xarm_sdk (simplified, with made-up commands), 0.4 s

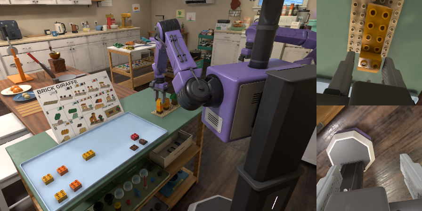R 354 -260 290, 0 0 -100, 0 -100 0, 94. L 543 203 98, 0 0 -100, -87 -49 0, 45. Base. Camera -465 564 618, 84 -29 -46, -34 -94 -2
right.set_servo_cartesian([354.3, -259.9, 290.2, -180.0, 0.0, 0.0])
right.set_gripper_position(850)
left.set_servo_cartesian([542.9, 203.4, 97.5, -179.8, 0.0, -60.4])
left.set_gripper_position(405)
base.move(0.0, 0.0, 0.0)

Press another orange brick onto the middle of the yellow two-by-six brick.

right.set_servo_cartesian([354.8, -259.8, 290.6, -180.0, 0.0, 0.0])
left.set_servo_cartesian([543.1, 203.4, 98.7, -179.8, 0.0, -60.4])
left.set_gripper_position(403)
base.move(0.1, -0.1, 0.0)
